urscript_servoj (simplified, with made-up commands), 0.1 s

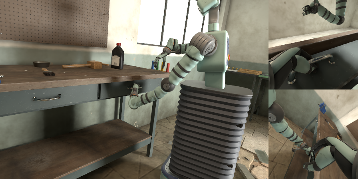R joints 80 43 -64 130 82 -86 75, 374 21 959, 0 0 -100, 58 81 0, 42, tips 13 12 105, 18 66 105, 3 67 105. L joints 37 -2 19 31 155 -102 -102, 543 52 780, 53 -84 -9, -4 8 -100, 0, tips 11 -42 101, 18 -39 104, 4 -32 99. Torso joints 221. Base. Camera -104 1287 1085, 46 -86 -23, -87 -49 9
right: servoj([1.4031, 0.7565, -1.1174, 2.2727, 1.4345, -1.4957, 1.3028])
right: rq_move(122)
right: set_thumb([0.013, 0.012, 0.105])
right: set_index([0.018, 0.066, 0.105])
right: set_middle([0.003, 0.067, 0.105])
left: servoj([0.6526, -0.0309, 0.3392, 0.5497, 2.7072, -1.7849, -1.7878])
left: rq_move(255)
left: set_thumb([0.011, -0.042, 0.101])
left: set_index([0.018, -0.039, 0.104])
left: set_middle([0.004, -0.032, 0.099])
set_torso([0.221])
set_base([0.000, 0.000, 0.0000])

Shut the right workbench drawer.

right: servoj([1.4029, 0.7566, -1.1172, 2.2719, 1.4346, -1.4951, 1.3017])
right: set_thumb([0.013, 0.011, 0.105])
right: set_index([0.018, 0.067, 0.106])
left: servoj([0.7058, -0.0151, 0.3524, 0.4603, 2.7208, -1.8078, -1.8122])
left: set_thumb([0.016, -0.065, 0.087])
left: set_index([0.016, -0.023, 0.094])
left: set_middle([0.005, -0.031, 0.100])
